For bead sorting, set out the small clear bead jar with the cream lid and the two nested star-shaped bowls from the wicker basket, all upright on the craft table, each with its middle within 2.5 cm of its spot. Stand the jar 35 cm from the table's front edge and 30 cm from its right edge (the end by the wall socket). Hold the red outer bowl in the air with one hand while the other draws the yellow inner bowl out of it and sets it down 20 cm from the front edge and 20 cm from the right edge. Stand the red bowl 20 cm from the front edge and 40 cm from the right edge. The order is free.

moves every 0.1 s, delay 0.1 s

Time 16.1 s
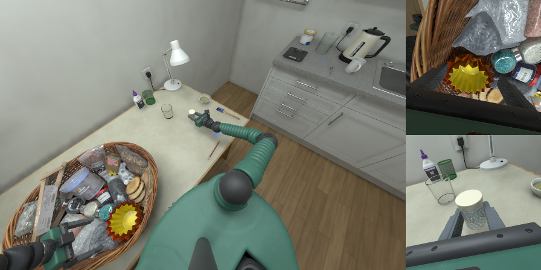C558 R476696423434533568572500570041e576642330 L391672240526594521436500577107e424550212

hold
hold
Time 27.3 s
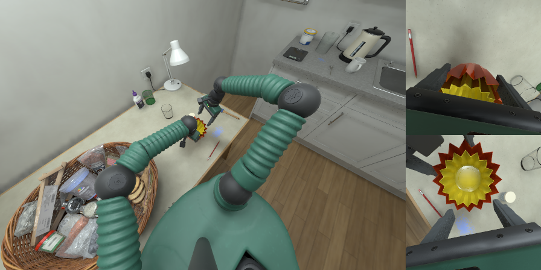C558 R500660381472596507441477578082e562563318 L477673360490592537417472547095e441592272

R495522499498501502500
R495517498
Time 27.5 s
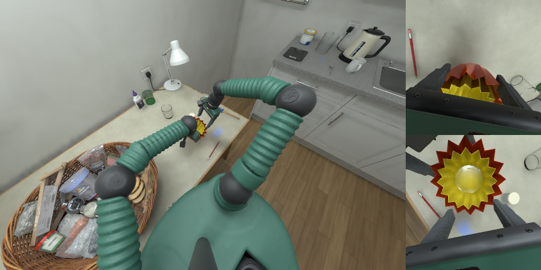C558 R499665381471595506442478579082e562566320 L477674360490592537417472547095e441592272

R495511498 L500497498
R495506497
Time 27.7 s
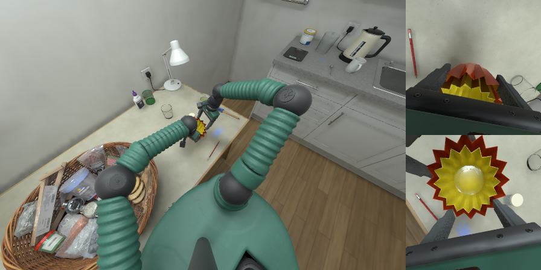C558 R498669381470595505443478579082e562568323 L477674360490592537417472547095e441592271

R495503496
hold
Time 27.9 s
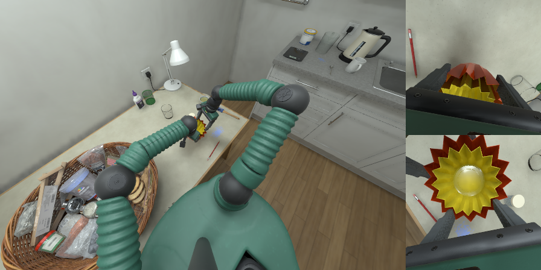C558 R497671380470595505443478579082e561568324 L477673360490592537417472547095e441592271

hold
R500498498
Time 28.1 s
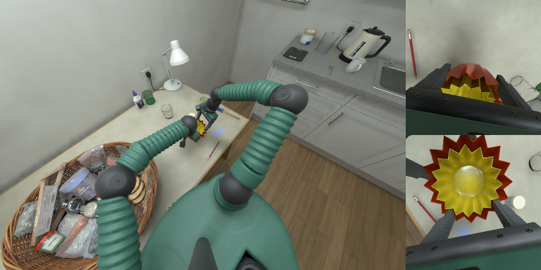C558 R496672380470595505443478579082e561568324 L477674360489592537417471547095e441592272

hold
hold
R499498498500501500495
